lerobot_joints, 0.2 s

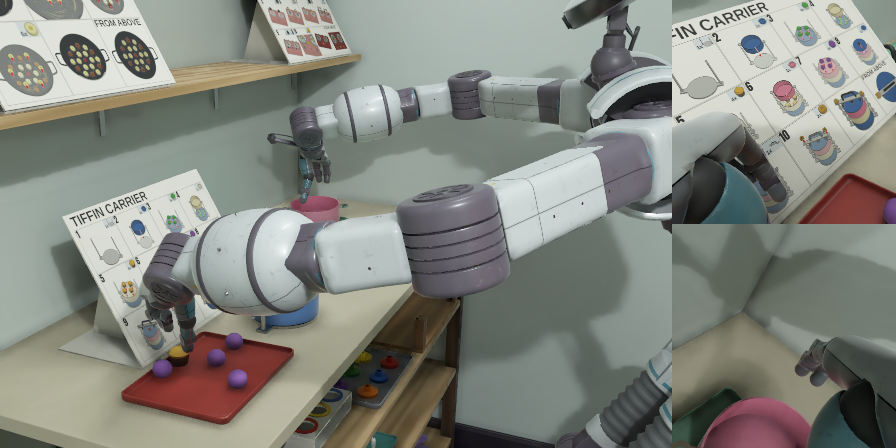R joints 112 49 -100 68 54 -94 112, 842 -585 95, -1 -8 -100, -2 -100 8, 119, tips 22 -37 138, 30 151 138, 6 152 139. L joints 105 59 -97 79 127 -34 -33, 834 332 67, 1 -31 -95, -82 55 -19, 28, tips 21 -25 153, 22 -91 155, 9 -55 93. Torso joints 460. Base. Camera 280 1416 635, 23 -93 -29, -97 -24 1
{"right_j1.pos": 112.0, "right_j2.pos": 49.4, "right_j3.pos": -99.7, "right_j4.pos": 67.6, "right_j5.pos": 54.2, "right_j6.pos": -93.5, "right_j7.pos": 112.1, "right_grip.pos": 100, "right_thumb_x.pos": 21.7, "right_thumb_y.pos": -36.9, "right_thumb_z.pos": 138.1, "right_index_x.pos": 30.4, "right_index_y.pos": 151.3, "right_index_z.pos": 138.3, "right_middle_x.pos": 6.3, "right_middle_y.pos": 152.0, "right_middle_z.pos": 139.0, "left_j1.pos": 105.5, "left_j2.pos": 58.6, "left_j3.pos": -96.8, "left_j4.pos": 79.3, "left_j5.pos": 126.6, "left_j6.pos": -34.3, "left_j7.pos": -33.5, "left_grip.pos": 24, "left_thumb_x.pos": 21.2, "left_thumb_y.pos": -24.6, "left_thumb_z.pos": 153.4, "left_index_x.pos": 22.1, "left_index_y.pos": -91.5, "left_index_z.pos": 154.6, "left_middle_x.pos": 8.8, "left_middle_y.pos": -54.6, "left_middle_z.pos": 92.6, "t1.pos": 460.0, "forward.pos": 0.0, "left.pos": 0.0, "turn_left.pos": 0.0}

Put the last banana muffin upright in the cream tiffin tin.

{"right_j1.pos": 111.9, "right_j2.pos": 49.4, "right_j3.pos": -99.7, "right_j4.pos": 67.5, "right_j5.pos": 54.2, "right_j6.pos": -93.5, "right_j7.pos": 112.1, "right_grip.pos": 100, "right_thumb_x.pos": 21.6, "right_thumb_y.pos": -36.9, "right_thumb_z.pos": 138.1, "right_index_x.pos": 30.3, "right_index_y.pos": 151.3, "right_index_z.pos": 138.3, "right_middle_x.pos": 6.3, "right_middle_y.pos": 152.0, "right_middle_z.pos": 139.0, "left_j1.pos": 104.2, "left_j2.pos": 58.1, "left_j3.pos": -97.1, "left_j4.pos": 78.4, "left_j5.pos": 128.9, "left_j6.pos": -33.1, "left_j7.pos": -36.3, "left_grip.pos": 24, "left_thumb_x.pos": 21.0, "left_thumb_y.pos": -24.4, "left_thumb_z.pos": 153.4, "left_index_x.pos": 22.0, "left_index_y.pos": -91.1, "left_index_z.pos": 154.5, "left_middle_x.pos": 8.7, "left_middle_y.pos": -54.7, "left_middle_z.pos": 92.1, "t1.pos": 460.1, "forward.pos": -0.1, "left.pos": 0.0, "turn_left.pos": 0.0}
